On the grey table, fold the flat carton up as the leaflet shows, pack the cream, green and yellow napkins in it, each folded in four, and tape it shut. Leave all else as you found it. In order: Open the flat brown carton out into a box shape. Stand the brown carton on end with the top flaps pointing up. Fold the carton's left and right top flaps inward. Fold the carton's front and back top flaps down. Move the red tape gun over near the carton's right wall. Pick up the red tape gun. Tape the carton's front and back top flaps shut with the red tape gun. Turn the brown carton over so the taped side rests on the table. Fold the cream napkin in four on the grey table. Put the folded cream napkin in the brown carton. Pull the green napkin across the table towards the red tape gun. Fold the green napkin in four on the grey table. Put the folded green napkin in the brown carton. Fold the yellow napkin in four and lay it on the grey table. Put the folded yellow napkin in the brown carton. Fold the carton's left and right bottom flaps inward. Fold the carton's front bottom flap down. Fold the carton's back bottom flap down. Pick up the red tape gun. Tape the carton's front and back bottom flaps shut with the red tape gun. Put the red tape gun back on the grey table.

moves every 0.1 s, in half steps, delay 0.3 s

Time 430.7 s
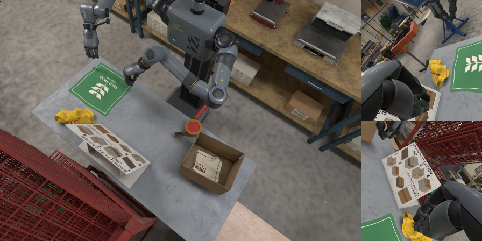C565 R396736458490599486505487401000t516542623i524553625m506551625r487551621e429697572 L450736419490599487598512514000t516459623i524448625m506449625r487449621e558712383

R553500461 L553500461e574484498
R553502461 L553500461e574486502
R554502460 L553502461
R554502460 L553502459
R553502461 L553502459
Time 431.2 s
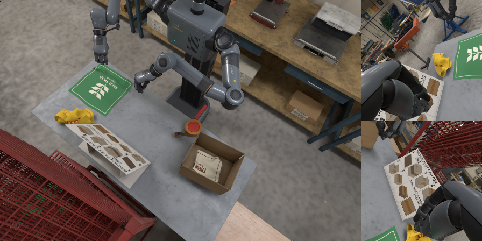C565 R409736449490599486505487401000t516542623i524553625m506551625r487551621e427691568 L464735409490599486598512514000t516458623i524447625m506449625r487449621e574710382

R552502463 L553502461
R546504469 L546504469
R537504475 L535504473
R524502483 L524502480
R515502489 L515502489
